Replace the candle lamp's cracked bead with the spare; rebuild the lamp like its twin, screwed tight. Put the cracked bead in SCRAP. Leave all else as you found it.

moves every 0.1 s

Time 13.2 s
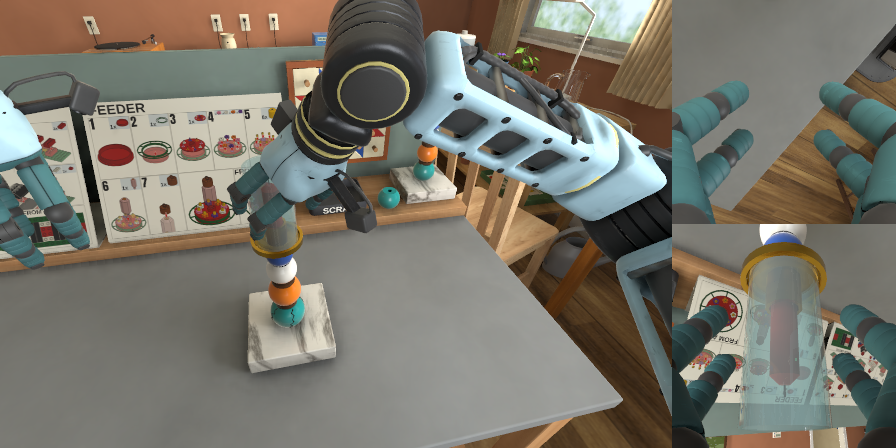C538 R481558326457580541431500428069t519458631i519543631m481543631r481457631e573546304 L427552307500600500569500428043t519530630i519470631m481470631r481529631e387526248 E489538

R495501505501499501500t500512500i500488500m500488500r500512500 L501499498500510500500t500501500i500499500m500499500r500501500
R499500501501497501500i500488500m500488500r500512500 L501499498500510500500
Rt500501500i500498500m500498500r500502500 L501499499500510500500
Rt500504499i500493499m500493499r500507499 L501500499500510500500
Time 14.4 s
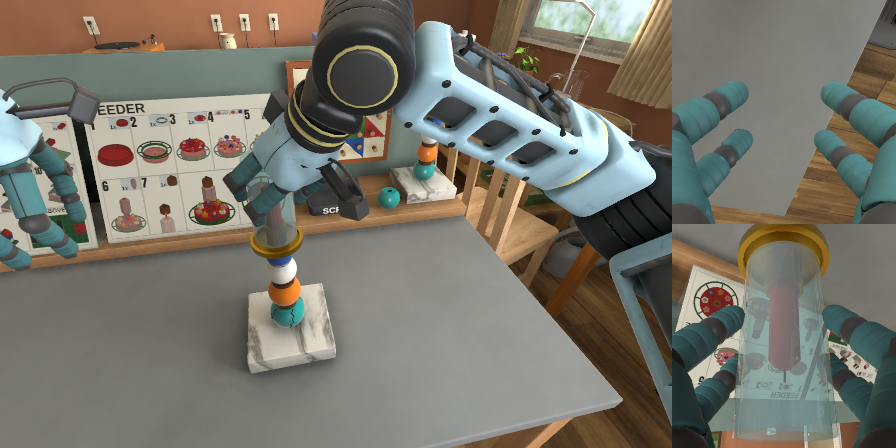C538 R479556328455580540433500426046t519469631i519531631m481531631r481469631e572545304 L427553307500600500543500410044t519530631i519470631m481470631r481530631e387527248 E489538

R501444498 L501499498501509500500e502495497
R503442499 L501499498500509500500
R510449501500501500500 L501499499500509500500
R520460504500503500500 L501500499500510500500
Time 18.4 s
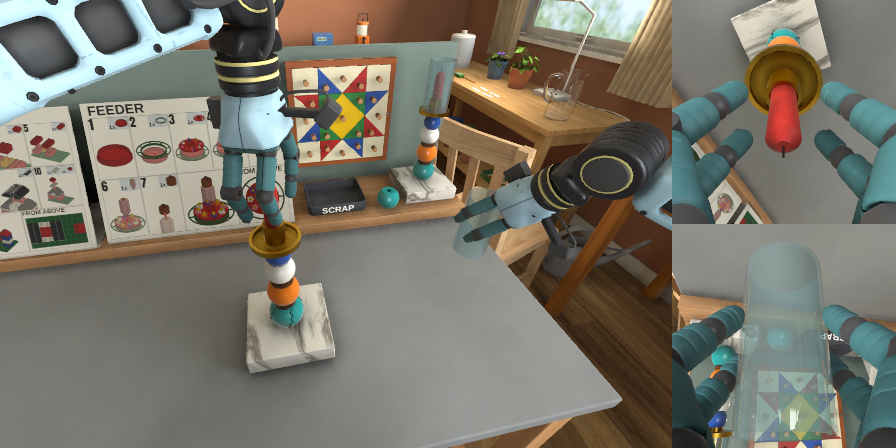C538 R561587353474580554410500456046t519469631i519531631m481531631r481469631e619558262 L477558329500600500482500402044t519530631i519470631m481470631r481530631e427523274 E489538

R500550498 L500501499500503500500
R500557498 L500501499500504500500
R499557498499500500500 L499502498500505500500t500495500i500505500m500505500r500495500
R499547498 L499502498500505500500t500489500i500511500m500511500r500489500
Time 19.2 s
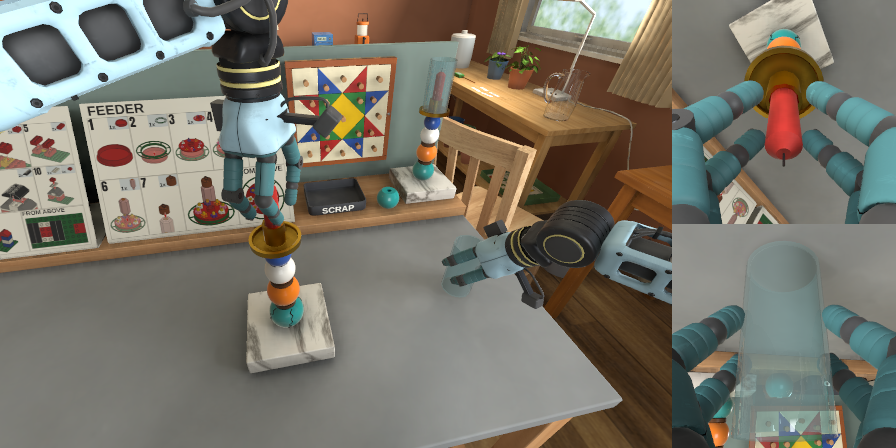C538 R561613353474580553410499456046t519469631i519531631m481531631r481469631e620561261 L478559329500600500472500404026t519521631i519479631m481479631r481521631e427523274 E489538

R500500499500497499500t500499500i500501500m500501500r500499500 L499502499500506500500t500493498i500509497m500509497r500491497
Rt500497500i500503500m500503500r500497500 L499503499500506500500t500499500i500501500m500501500r500499500
Rt500495500i500505500m500505500r500495500 L499503499500506500500t500497499i500505499m500505499r500495499
R502499495t500489500i500511500m500511500r500489500 L499503499500506500500t500501501i500499501m500499501r500501501
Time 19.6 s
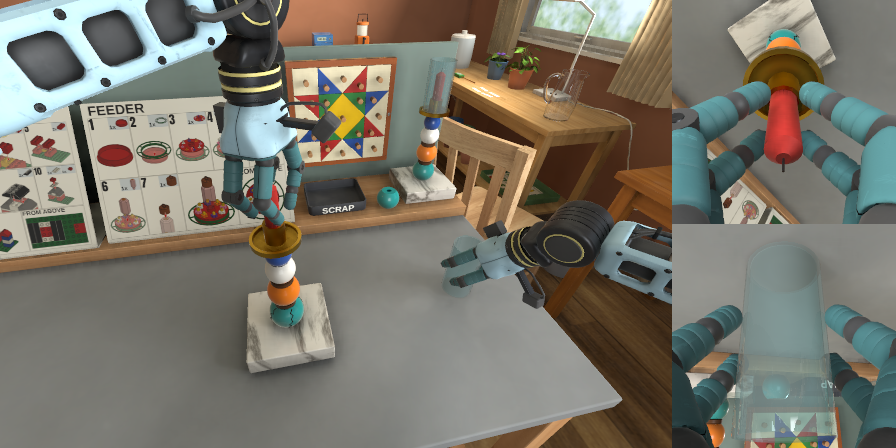C538 R561613353473581553411500454051t519467631i519533631m481534631r481466631e620561261 L478560329500600500467500406017t519517630i519484629m481484629r481516629e427524275 E489538

R504497489t500491500i500509500m500509500r500491500 L499503499500506500500t500496499i500505499m500505499r500495499
R511494475t500495500m500506500r500494500 L499503498500506500500t500500501i500500501m500500501r500500501
R518492463 L499503498501506500500t500502501i500497502m500497502r500503502
R520491456e509480453 L499503498501506500500i500496502m500496502
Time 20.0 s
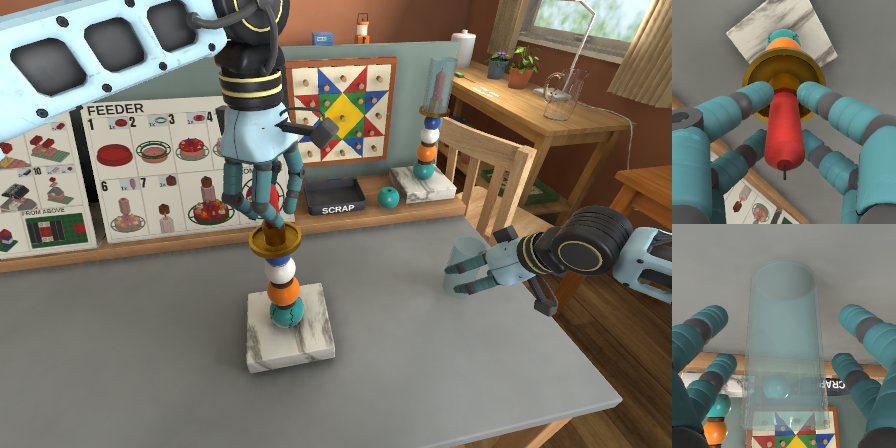C538 R563612349473581553411500454068t519458631i519542631m481542631r481458631e622557255 L478561329500600500460500408014t519516630i519486630m481486630r481514630e426525275 E489538

R515491455500499500500t500506500i500494500m500494500r500506500e506481453 L499503498500506500500
R496491461501495501500t500513500i500488500m500488500r500512500e503489466 L499503499500506499500r500502500
R474491467501492502500i500488500m500488500r500512500 L499504499500506499500i500499500m500499500
R452491474502488502500t500512500i500488500m500488500r500512500 L499505499500505500500
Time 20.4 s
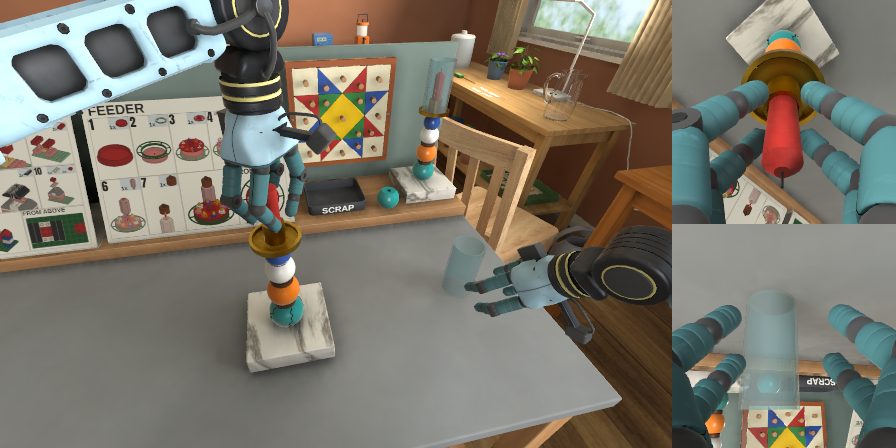C538 R565609335470580553413500451050t519468631i519534631m481534631r481466631e623553243 L477562329500600500454500411020t519518631i519483631m481483631r481518631e425525276 E489538

R438491479503486502500t500510500i500488500m500488500r500512500 L499506499500505500500
R430491482503485502500t500503499i500495499m500495499r500505499 L499506499
R427491483503485503500t500503500i500496500m500496500r500504500 L500505499
R426491483503485503500t500502500i500497499m500496499r500504499 L499505499
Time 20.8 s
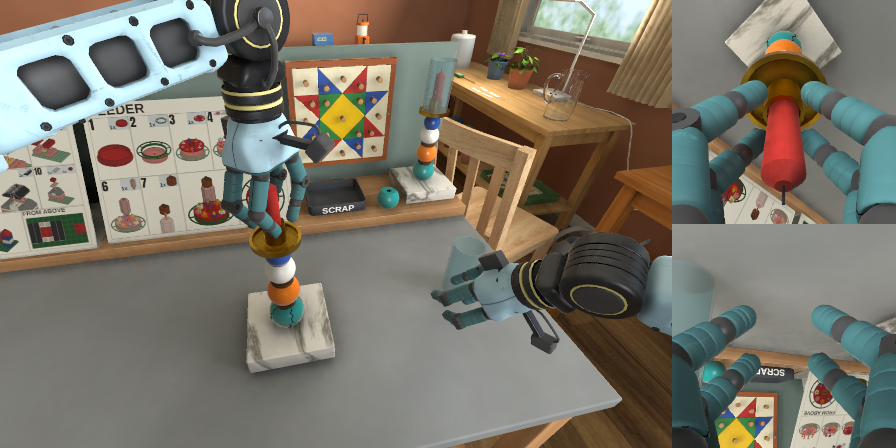C538 R544606329461578550421500438033t519475630i519525631m481525631r481475631e622556250 L478564329500600500450500413020t519518631i519482631m481482631r481518631e425526276 E489538

R425491483503484503500t500506499i500491498m500490498r500509498 L499505499
R425491483503484503500t500501500i500498500m500498500r500502500 L499506498
R425491483503484504500t500504499i500494499m500494499r500506499 L499506498
R426491484503485504500t500499501i500502501m500503501r500497501e468522558 L499506499
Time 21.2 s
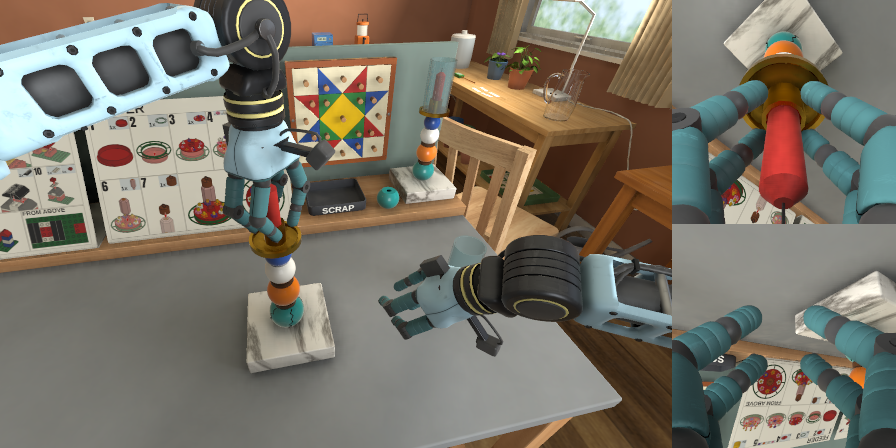C538 R521604324451575545433500426025t519479630i519520630m481519630r481480630e617563268 L478566329500600500450500414020t519518631i519482631m481482631r481518631e424527276 E489538

R428493485503485504500i500502501e462521556 L499505499
R432499487503487503500e460519552 L499504499
R438507491502488503500 L499504498e500499499
R450518497
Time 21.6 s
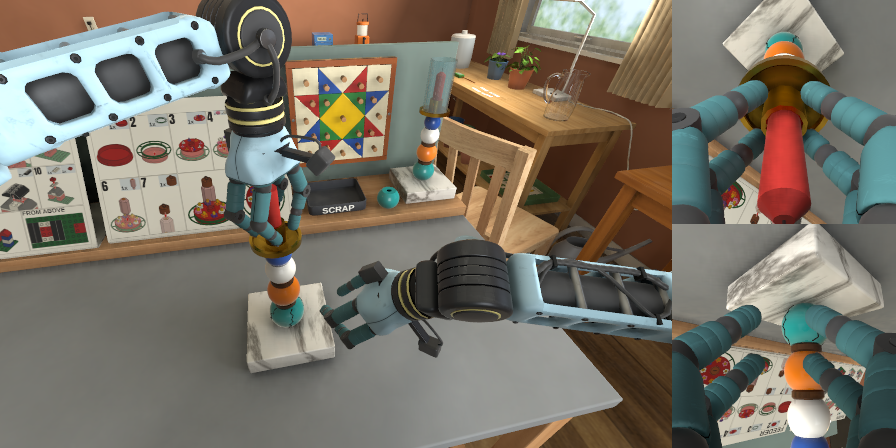C538 R499603320442572539445500417027t519478631i519521631m481521631r481478631e605569285 L478568329500600500450500414020t519518631i519482631m481482631r481518631e424527276 E489538

R463527502501495502500 Lt500495500i500506500m500506500r500495500
R478529503
R489526502 Lt500495500r500495500
R496518501 Lt500495500i500505500m500505500r500495500
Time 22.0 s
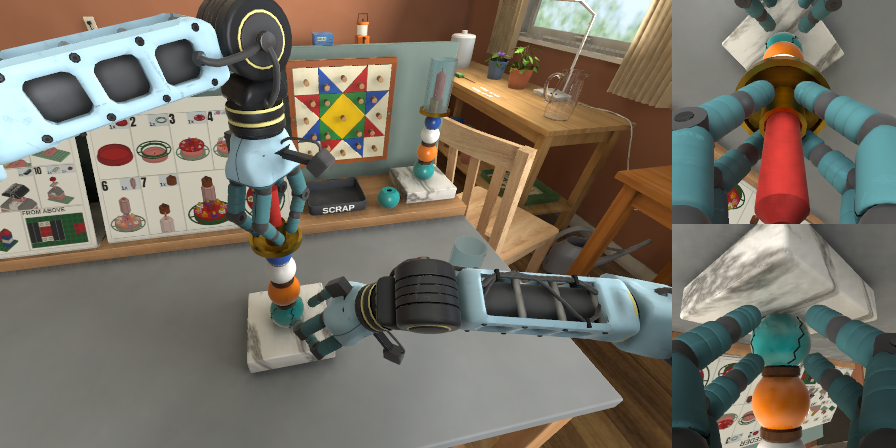C538 R489611321439571537448500414027t519478631i519522631m481522631r481478631e598575290 L478568329500600500450500414011t519514631i519487631m481487631r481514631e424527275 E489538

R499512500 Lt500499499i500502499m500502499r500499499
Lt500497498i500507497m500507497r500494498
R500505499 Lt500494497i500512494m500512494r500490495
Lt500493497i500513494m500513494r500489495
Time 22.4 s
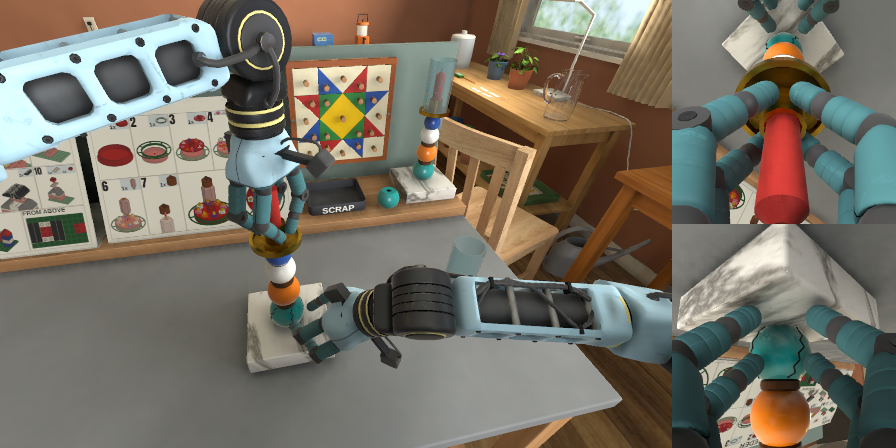C538 R489613321439570537448500414027t519478631i519521631m481522631r481478631e598576290 L478569329500600500450500414005t519510630i519490630m481489631r481510630e424527276 E489538

Lt500494497i500513494m500513494r500489495
Lt500495498
Rt500499501i500501501 Lt500495498m500513494r500489495
Lt500493497i500515492m500516492r500486493
L499499499500499500500t500486493i500525485m500525485r500476486
L499499499500497500500t499483491i500529481m500530481r500472482
L499498498500495500500
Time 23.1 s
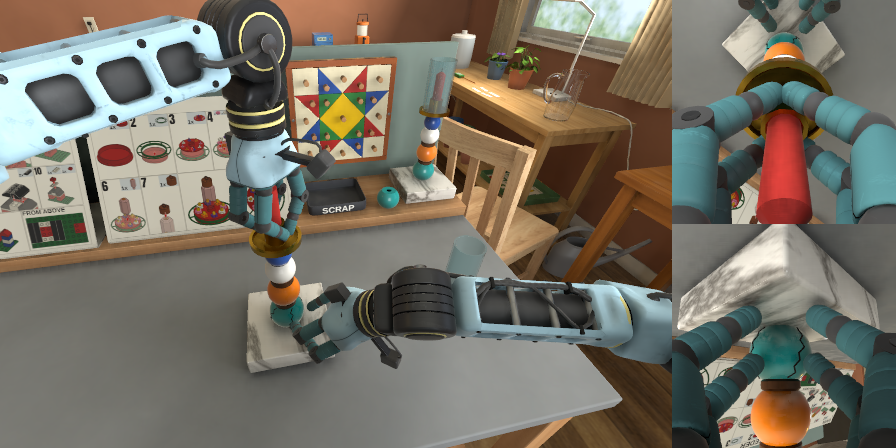C538 R489613321439570537448500415027t518479631i519521631m481522631r481478631e598576290 L478569329500600500451500413000t520505628i519493629m481493629r481507629e424527276 E489538

Ri500502501 L499498498500492500500i500528482r500473483
Rt500498500 L499498498500487500500t499485492
L499498498500480500500
L499498498500468500500
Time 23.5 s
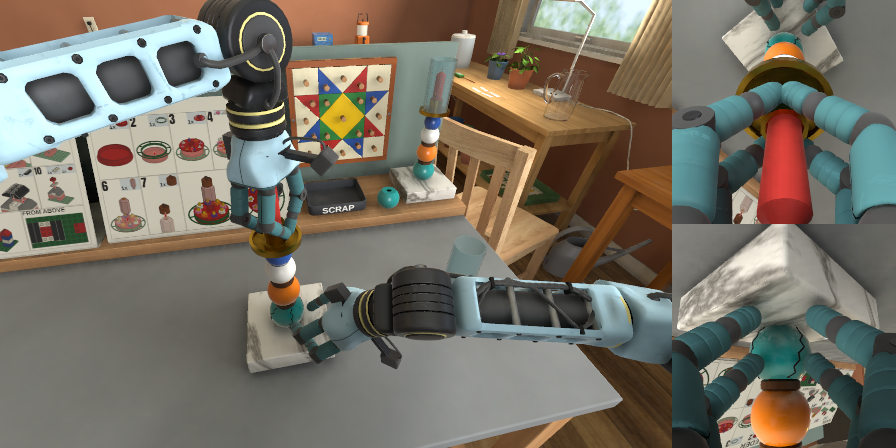C538 R489613321439570537448500415027t518478631i519521631m481522631r481478631e598576290 L478569329500600500461500408000t520505628i519493629m481493629r481506628e424527276 E489538

Rt501498501 L499498498500456500500
L500498498500443500500
Ri500503501 L500498498500433500500e504489495
L500498498500426500500
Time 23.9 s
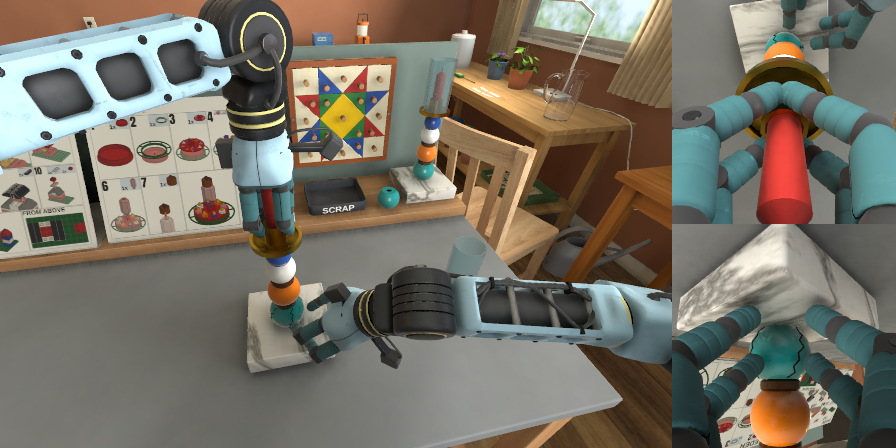C538 R489613321439570537448500414027t518478631i519521631m481522631r481478631e598576290 L478569329500600500505500400000t520504628i519493629m481494629r481506629e425525275 E489538

L500498498500423500500
Ri500504501 L500498498500421500500
L500498498500421500500e506488493
L500498498500421500500
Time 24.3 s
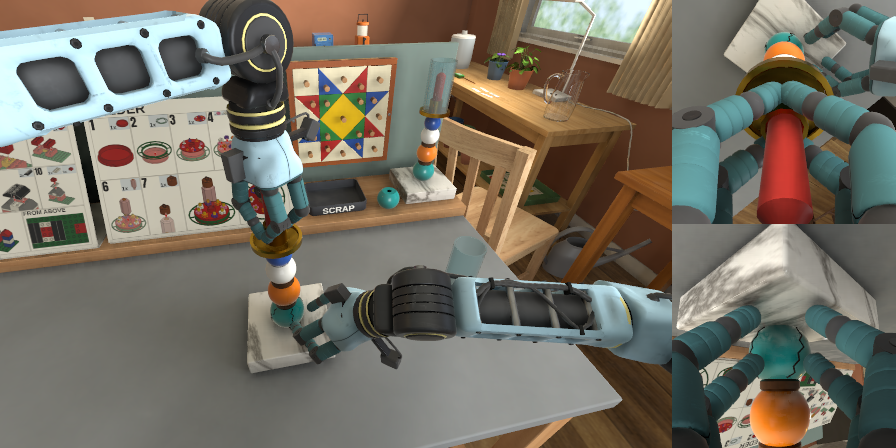C538 R489613321439570537448500414027t519478631i519521631m481522631r481478631e598576290 L478569329500600500577500436000t520504628i519493629m481494629r481506629e426522273 E489538

L500498498500421500500
L500498498500421500500
Ri500504502 L500498498500421500500e510487492
L500498499500421500500
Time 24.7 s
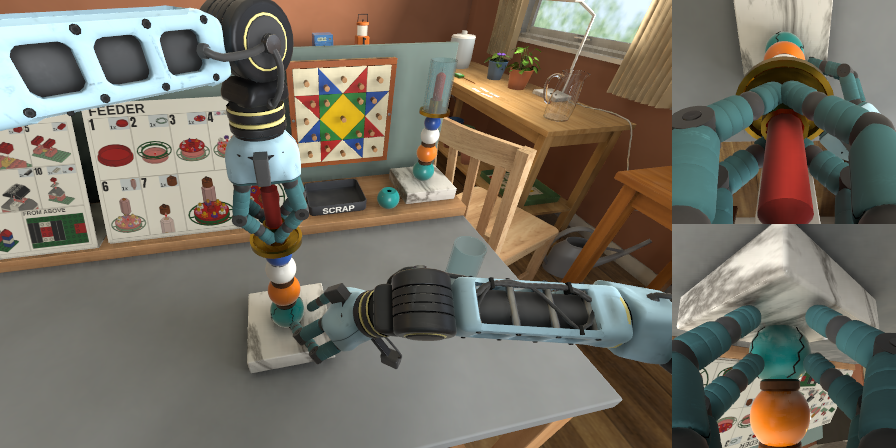C538 R489613321439570537448500414027t519478631i519521631m481522631r481478631e598576290 L478569329500600500599500516000t520504628i519493629m481494629r481506629e428518271 E489538

Ri500505502 L500498499500421500500
R500505500 L500498499500421500500
L500498499500421500500e513487491
L500498499500421501500
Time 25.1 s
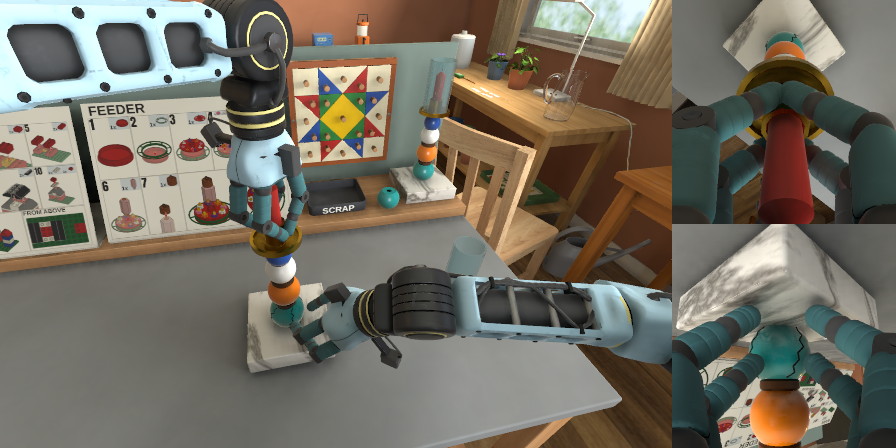C538 R489613321439570537448500414027t519478631i519521631m481522631r481478631e598576290 L478569329500600500543500590000t520505628i519493629m481494629r481506629e431514268 E489538

L500498499500422501500
Ri500506501 L500498500500422500500e509494495
L499498500500422500500t498491496i500524485m500524486r500476486e503498498
L499498500500422500500t498493497i500522487m500522488r500479488e500500500
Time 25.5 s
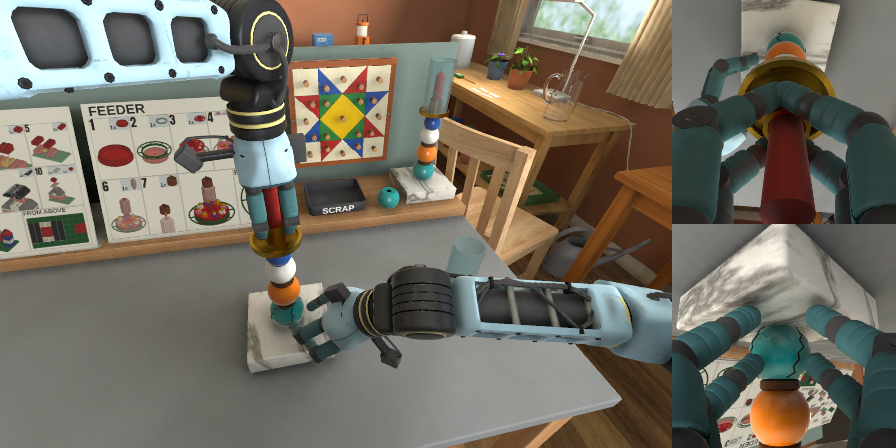C538 R489613321439570537448500414027t519478631i519521631m481522631r481478631e598576290 L478569329500600500460501592000t520501626i519495629m481495629r481507629e434511266 E489538

L499498500500422500500t498494497i500520489m500520489r500480489e501500500
L498498499500421500500t498496498i500517491m500517491r500482491e501500500
Ri500506501 L498498499500421500500t498498500i500512494m500513494r500487494e501500500
Rt500497501 L498498499499421500500t498501501i500508496m500509496r500490496e501500501
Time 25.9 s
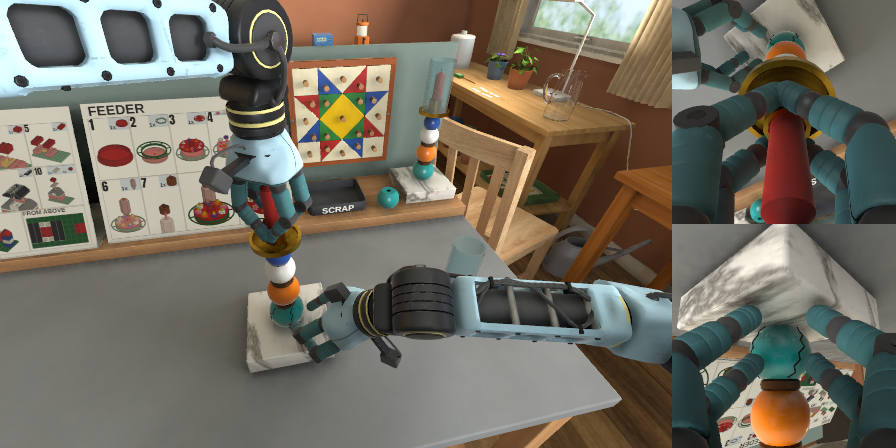C538 R489613321439570537448500414027t519479631i519522631m481522631r481478631e598576290 L478568329501600500405501530000t520502627i519495630m481494630r481508630e434511266 E489538

Ri500506502 L498499499499425500500t499501501i500506497m500507497r500492497
L498499498499444500500t499505501i500502498m500503498r500496498
Rt501496501 L498499498t499512502i500493500m500493500r500505500
L498499498500500500500t499517503i500487501m500487501r500511501
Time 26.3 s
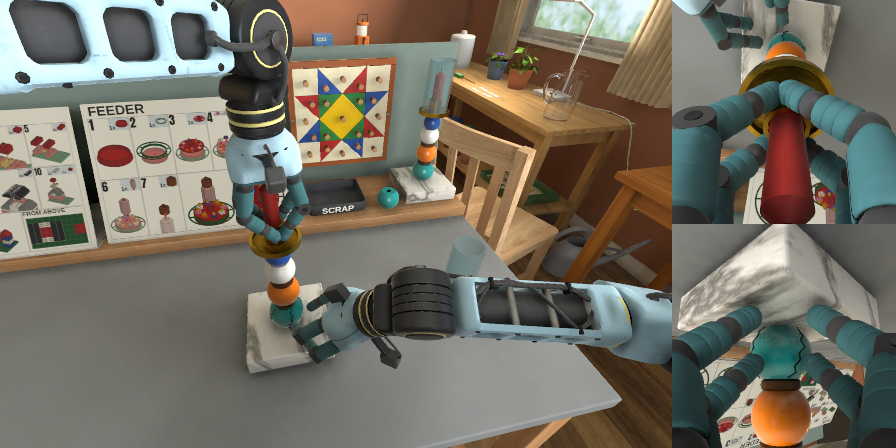C538 R489613321439570537448500414027t518479631i519522631m481522631r481478631e598576290 L478568329501600500406501465000t520504628i519492630m481492630r481509630e435510265 E489538

Rt501496501 L498499498500526500500t499517503i500487501m500487501r500512501
L498500497500549500500t499514502i500489501m500490501r500512501
Rt501496501 L499501499500564501500t499505500i500495500m500496500r500506500
L499500500500572500500t499500500i500499500r500501500
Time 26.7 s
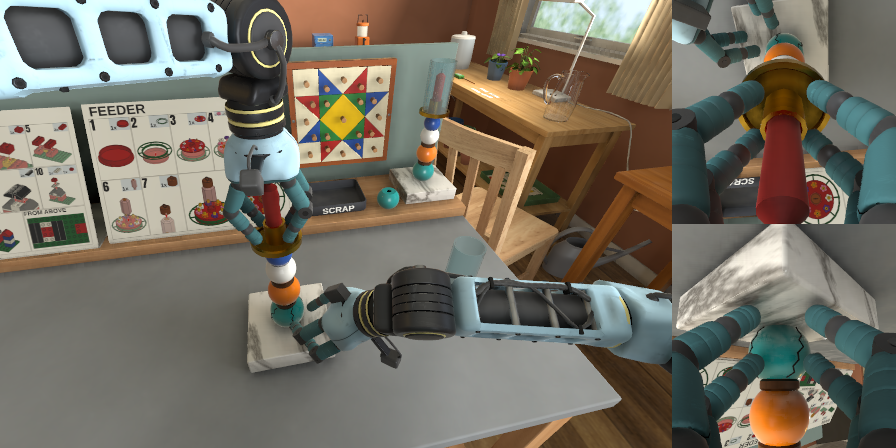C538 R489613321439570537448500414027t519478631i519521631m481522631r481478631e598576291 L478568329500600500400500504027t519522631i519479631m481480631r481521631e433512267 E489538

Ri500508502 L499500500500576500500
L499500500500577500500
L499500500500577500500t500499500
L500500500500577500500e494512508
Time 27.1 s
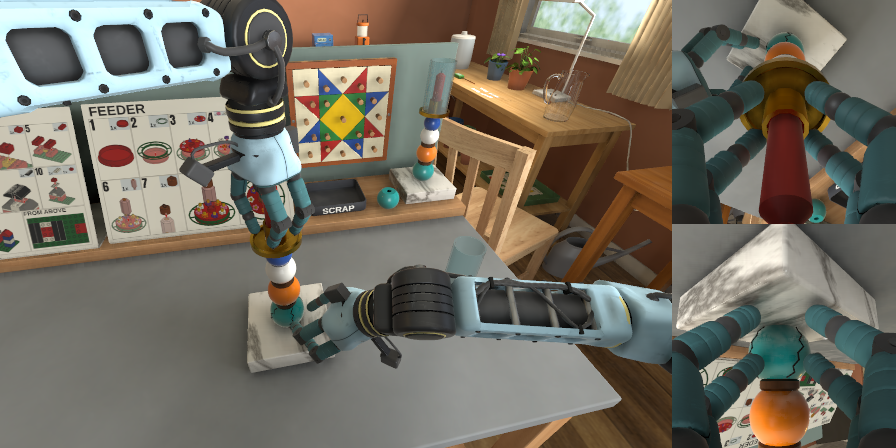C538 R489613321439570537448500414027t519478631i519521631m481522631r481478631e598576290 L478568329500600500436500576025t518520631i519480631m481480631r481520631e429516270 E489538

L499500499500577500500
L500500499500578500500
Ri500509501 L499500499500578500500
L499500500500578500500
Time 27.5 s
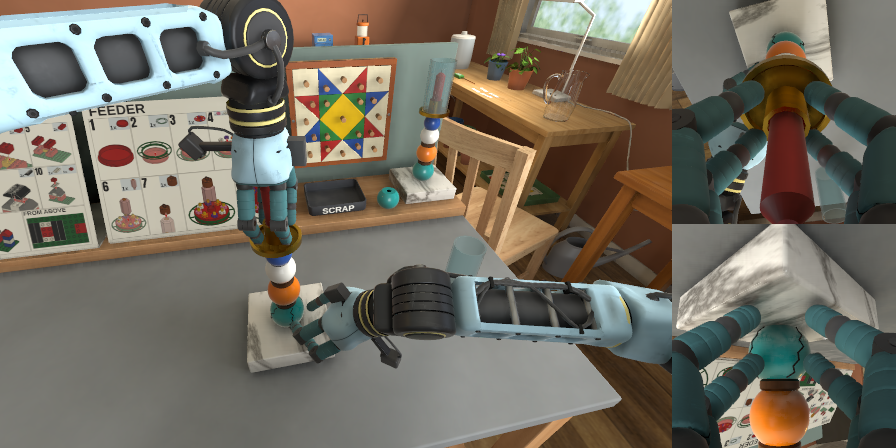C538 R489613321439570537448500414027t519478631i519521631m481522631r481478631e598576290 L478568329500600499515501599024t519520631i519480631m481480631r481520631e427520272 E489538

L499500500500577500500
Ri500509502 L499500499501577500500e495509505
L500500499500577500500
L500500499500578500500
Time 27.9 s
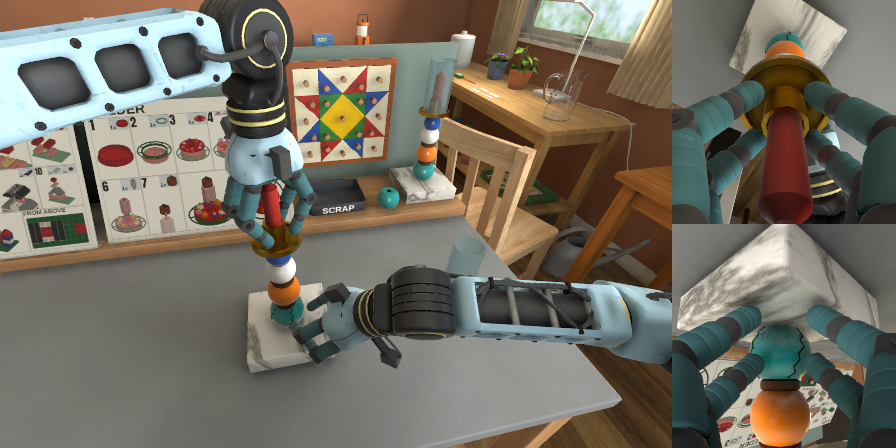C538 R489613321439570537448501414027t519478631i519522631m481522631r481478631e598576290 L478568329499600500584500555024t519520631i519480631m481480631r481520631e425523274 E489538

L499500499500578500500
Rt500495501 L499500500500578500500
L499500500500577499500
L499500500500577500500e498509504
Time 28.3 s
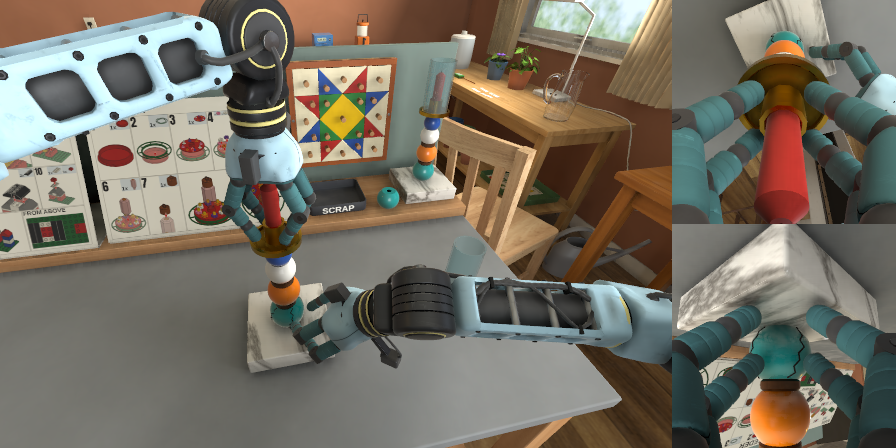C538 R489613321439570537448500414027t519478631i519522631m481522631r481478631e598576290 L478568329499600500596501473024t519520631i519480631m481480631r481520631e424527276 E489538

L499500499500577500500
L499500499500578500500
L499500499500578500500t500495500i500504500m500505500r500495500
L500500500500578500500
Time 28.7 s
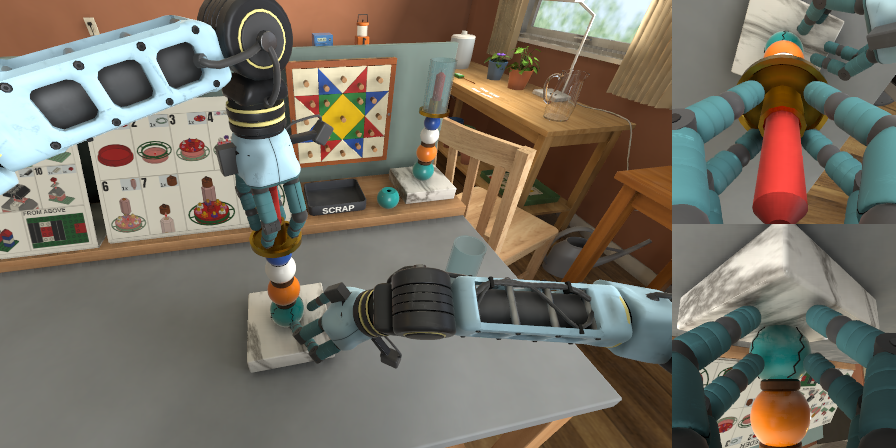C538 R489613321439570537448500414027t518478631i519522631m481522631r481478631e598576290 L478568329500600501544501410023t519519631i519480631m481480631r481519631e424530277 E489538

L499500500500573500500t500495500i500504500m500505500
Ri500510502 L500500499500554500500t500495500i500504500m500505500r500495500
Rt501495502i500510503 Lt500495500i500504500m500505500r500495500
L499500499t500495500i500504500m500505500
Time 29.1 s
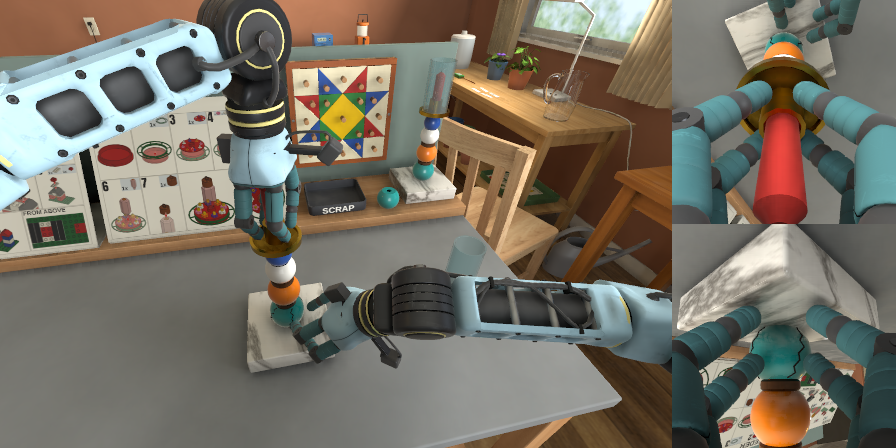C538 R489613321439570537448500414027t518478631i519522631m481522631r481478631e598576290 L478568329500600501481501402011t519512631i519485631m481486631r481513631e423532278 E489538

Li500504500m500500499r500496500
Lt500499500i500501500m500502499r500499500
Lt500493496i500512495m500514494r500488495
Ri500511502 L499500500500496500500t500487493i500520490m500523489r500480490
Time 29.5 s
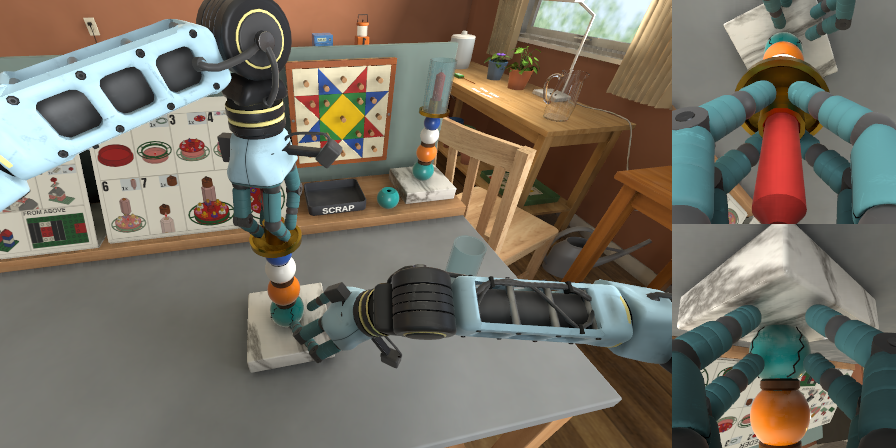C538 R489613321439570537448500414027t519478632i519521631m481522631r481478631e598576290 L478568329500600501477501403005t519509631i519488631m481488631r481510631e423532278 E489538

Rt501494501 L500500500500476500500t500489494i500518491m500520490r500482491e502494498
L500499499500452500500t500491497i500514494m500516493r500486493
L500498499500433500500t499493498i500512495m500513494r500488494
L500498499500424499500
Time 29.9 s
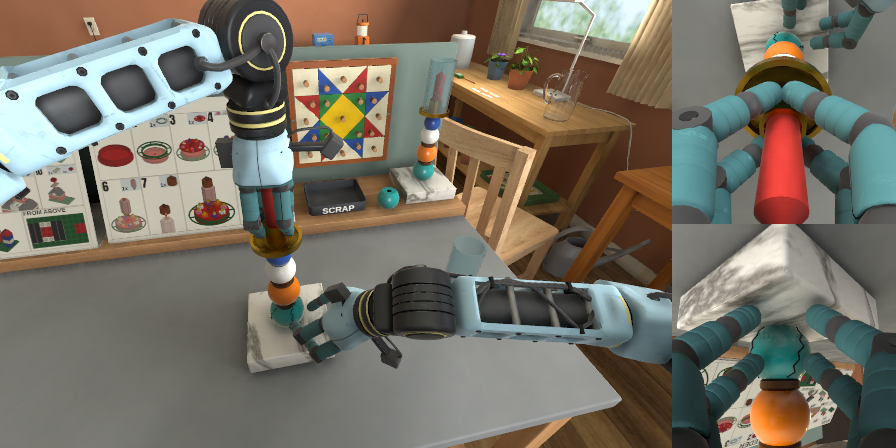C538 R489613321439570537448500414027t519478631i519521631m481522631r481478631e598576290 L478568329500600500516500401000t519506629i519491630m481491630r481507630e424530278 E489538

L499499499500421499500t499492496i500514493m500516492r500486493
L499499499500420500500t499491496i500515493m500517492r500485493
Ri500512501 L499499499500419500500i500516492r500484492e504488495
L499499499500419500500r500485492
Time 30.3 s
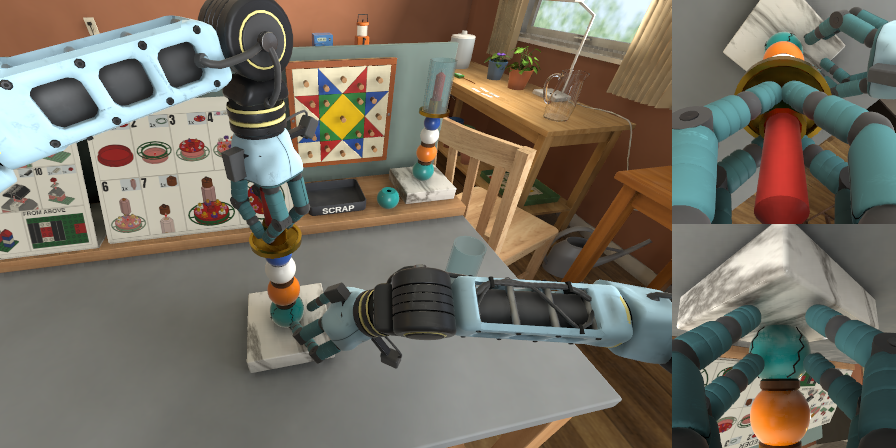C538 R489613321439570537448500414027t519478631i519521631m481522631r481478631e598576290 L478568329500600500586500448000t519506629i519491630m481492630r481507630e424528276 E489538

Rt501494500 L499499499500419500500i500515493
L499499499500419500500
L499499498500419500500
Ri500511502 L499499498500419500500
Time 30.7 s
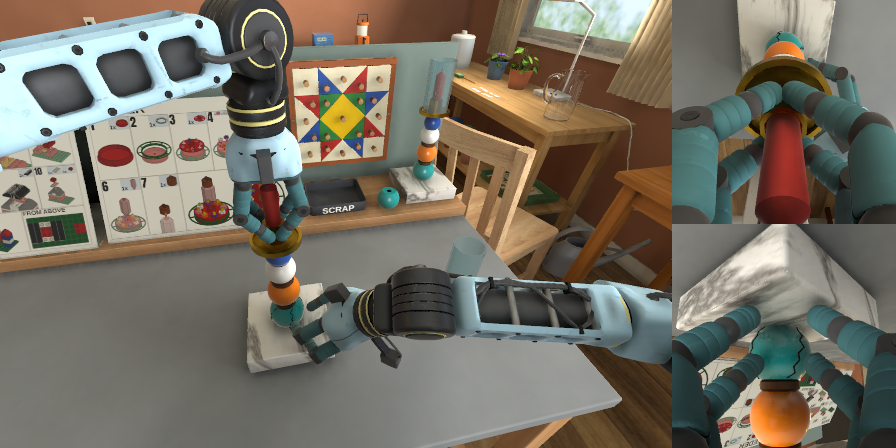C538 R489613321439570537449500414028t519478630i519522630m481522631r481478631e598576290 L478568329500600500594500533000t519506629i519492630m481492630r481507630e425524275 E489538

Rt500500501i500500501m500496499r500504499 L499499498500419500500t499492496i500513493m500515493r500486493e506487493
Rt500505499i500492498m500490497r500510497 L499499498500419500500
Rt500509498i500486496m500485495r500515495 L499499498500419500500i500513494r500486494
Rm500488496r500512496 L499499498500419500500m500514493
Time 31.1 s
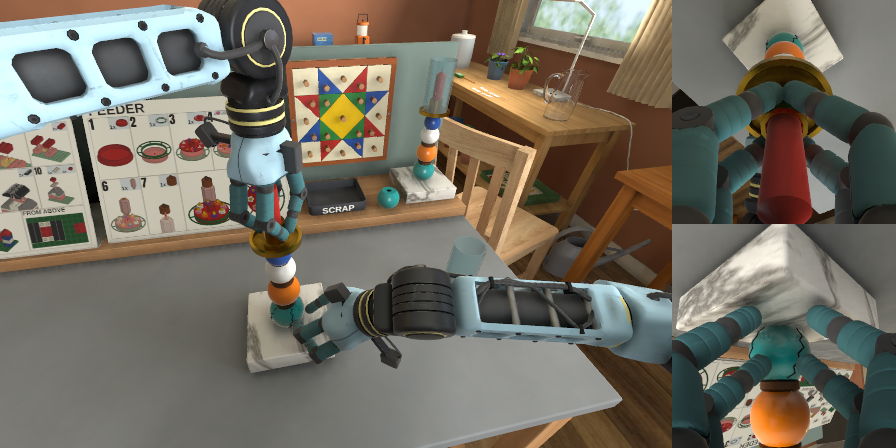C538 R489613321439570537448500414025t518480630i519521630m481514629r481486628e598576290 L478568329500600500534500594000t519507630i519492629m481493630r481508630e426520272 E489538

Rt500506499i500489497m500496499r500504499 L499499499500419500500
Rt500499501i500493499m500504502r500497502 L499499499500419500500
Rt500496501i500496500m500507503r500493503 L499499499499419500500e510487492
Ri500497500m500507502r500493502 L499499499499419500500
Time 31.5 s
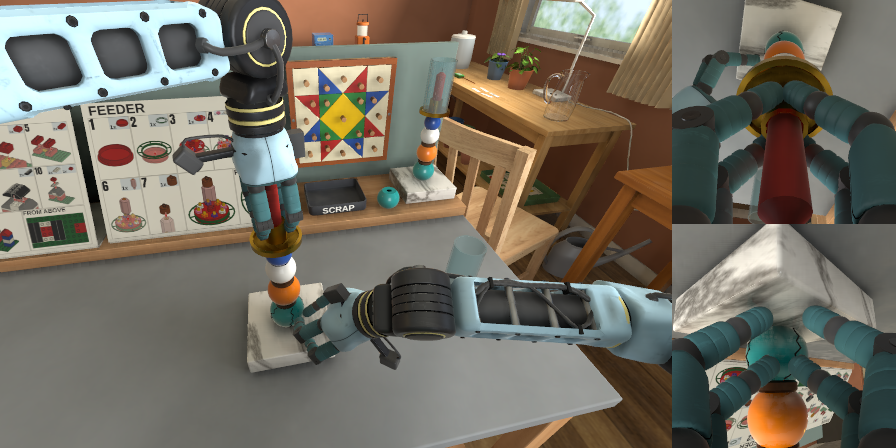C538 R488613321439570536448499414017t518486629i519519630m481511628r481489628e598576290 L478568329501600500459500591000t519507630i519492630m481493630r481508630e429517270 E489538

Rt500495502i500498501m500506502r500494502 L499499499499419500500t499493497i500511495m500513494r500487494
Rt500496501i500499500m500505501r500495501 L499499498500419500500
L499499498500419500500
Rt500496501i500500501m500503501r500497501 L499499498500423500500i500511495m500512494r500488494
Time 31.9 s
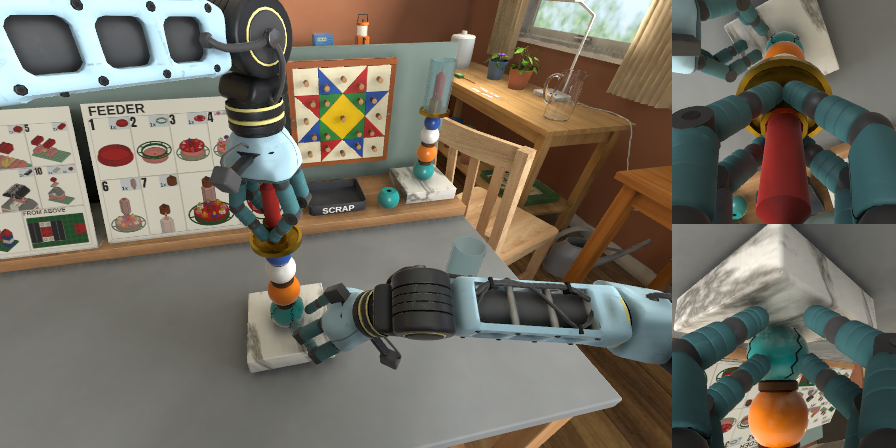C538 R488613321439570536448499414021t518483630i519520630m481518630r481482630e598576290 L478568329500600500401500515000t519507630i519492630m481492630r481508630e432513267 E489538

Ri500500501 L499499498500442500500t499498499i500506497m500507496r500493496
Lt499507501i500496500m500496500r500504500
Rm500501500 L500499498499499500500t499513502i500489501m500489501r500511501
Rr500499500 L500499498500525500500t499513501i500488501m500489501r500512501e499503503
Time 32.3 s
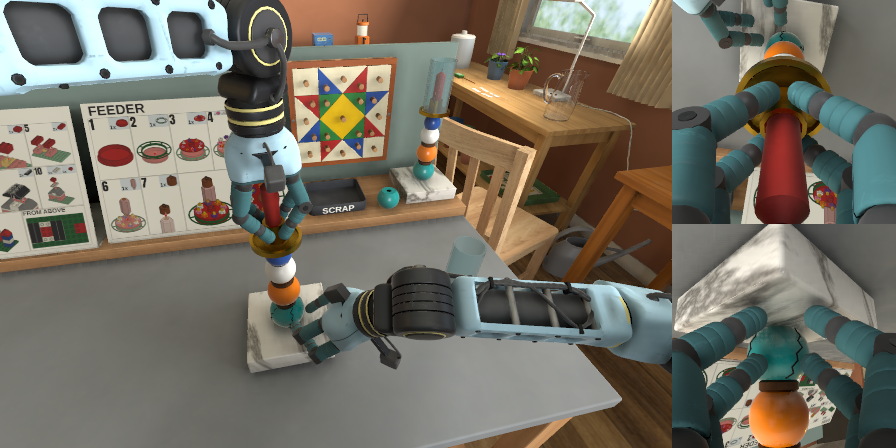C538 R489613321439570536448499414022t518482630i519520630m481520631r481480631e598576290 L478568329500600500405500468008t519513631i519488630m481488631r481511630e434511266 E489538

Rm500501500 L500500499500549500500i500489501m500489501r500512501
L499500500500564500500t500503500i500495500m500494500r500506500
Rt500497501 L499501500500573500500i500499500m500499500r500501500
L500500500500576500500i500501500
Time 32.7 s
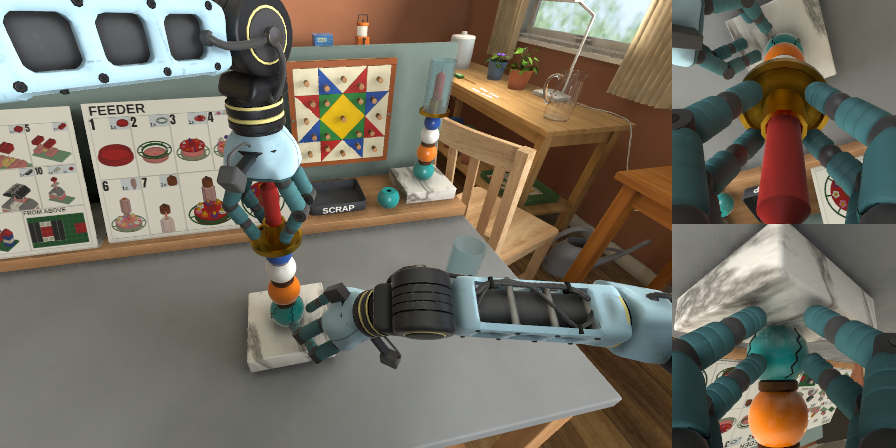C538 R489613321439570536448499414022t518482630i519520630m481520631r481480631e598576291 L478568329500600500404500528026t518521631i519479631m481478631r481521631e432513268 E489538

Ri500501501 L500500500500577500500
L500500500500577500500e493511509
L500500500500577500500
L500500499500578500500
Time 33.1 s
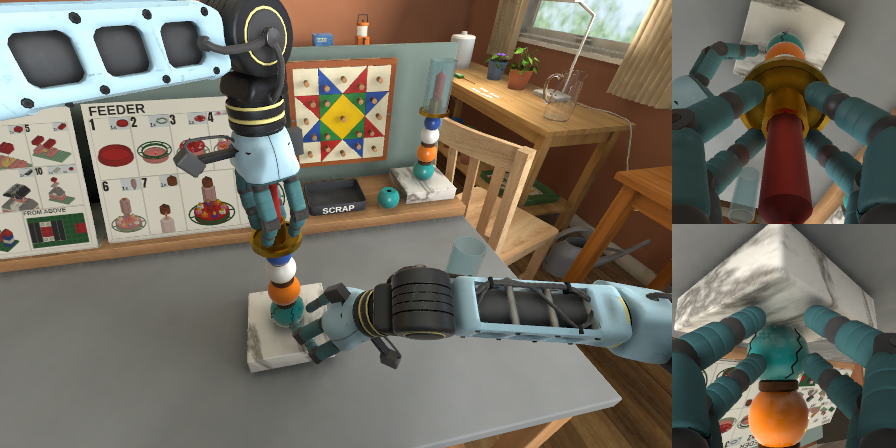C538 R489613321439570536448499414023t518481630i519520630m481520631r481480631e598576290 L478568329500600500457500590025t518521631i519480631m481480631r481520631e429517271 E489538

L499500499500578500500
L499500499500578500500
L499500500500577500500
L500501500500577500500e497511506
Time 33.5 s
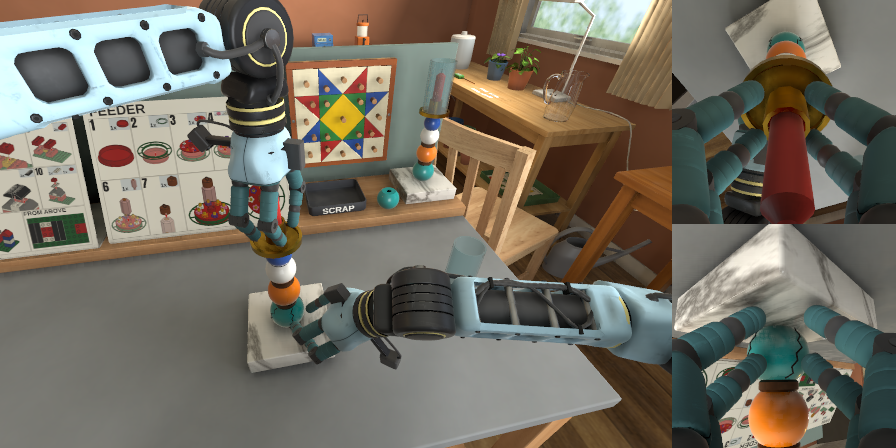C538 R489613321439570536448499414023t518481630i519520630m481520631r481480631e598576290 L478568329500600499529501596025t518521631i519480631m481480631r481520631e426521273 E489538

L500500500500577500500
L500500499500578500500
L499500499500578500500
L499500499500578499500
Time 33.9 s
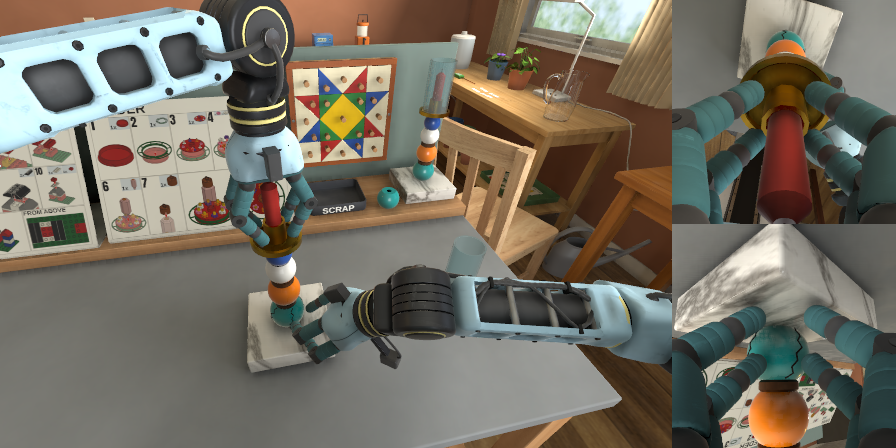C538 R489613321439570536448499414023t518481630i519520630m481520631r481480631e598576290 L478568329499600500595501532025t518521631i519480631m481480631r481520631e425524275 E489538

L500500500500578499500
L500500500500578500500e497508503
L500500500500578500500
L499500499500578500500
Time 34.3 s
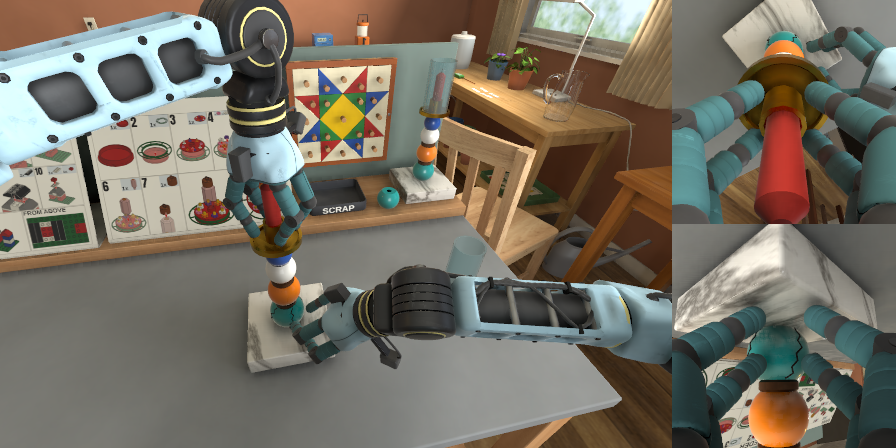C538 R489613321439570536448499414023t518481630i519520630m481520631r481480631e598576290 L478568329500600500586500450025t518521631i519480631m481480631r481520631e424527277 E489538

L499500499500577500500
L499500500500577500500t500495500i500505500m500506500r500495500
L500500500500577500500
L500500500500574500500t500495500i500505500m500506500r500495500
